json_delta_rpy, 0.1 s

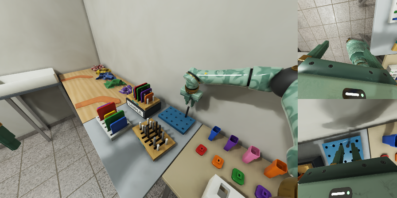R 543 -462 142, 11 -28 -95, -93 -35 0, 24. L 449 301 283, -1 0 -100, 0 -100 0, 110. Base. Head -22 35. Camera 181 -33 531, 76 -31 -58, -38 -93 0

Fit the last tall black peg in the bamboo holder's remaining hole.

{"right": {"position": {"x": 1.1, "y": -1.9, "z": -4.6}, "rotation": {"roll": 0.9, "pitch": 0.8, "yaw": 0.0}}}
